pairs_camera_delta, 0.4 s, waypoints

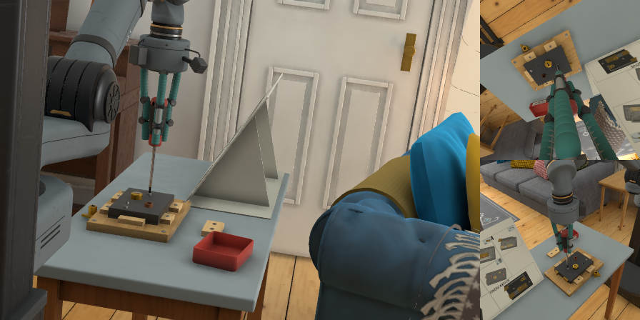R -172 -50 1609, -13 96 24, -17 -26 95, 28. Camera 529, 12 -96 -24

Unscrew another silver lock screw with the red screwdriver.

position x=+2 y=-20 z=-8 rotation rx=-1.2 ry=+9.8 rz=+2.5 grip=-28
